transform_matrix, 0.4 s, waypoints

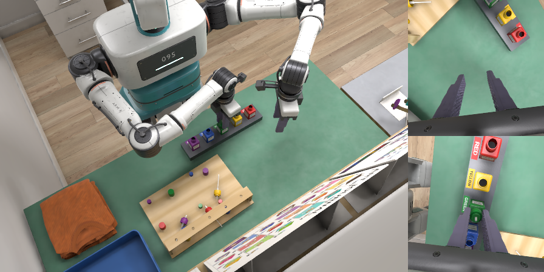R 305 109 90, -1 0 -100, 100 8 -1, 23. L 455 233 195, 0 0 -100, -88 48 0, 45. Base. Camera 836 -251 1178, -42 22 -88, 51 86 -3
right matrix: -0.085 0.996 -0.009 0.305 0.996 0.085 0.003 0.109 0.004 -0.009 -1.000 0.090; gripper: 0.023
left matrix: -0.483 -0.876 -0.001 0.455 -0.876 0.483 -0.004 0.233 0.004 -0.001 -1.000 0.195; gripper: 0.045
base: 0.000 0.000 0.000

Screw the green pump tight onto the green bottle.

right matrix: 0.691 0.723 -0.002 0.305 0.723 -0.691 0.003 0.109 0.000 -0.004 -1.000 0.090; gripper: 0.000
left matrix: -0.483 -0.876 -0.001 0.454 -0.876 0.483 -0.004 0.233 0.004 -0.001 -1.000 0.195
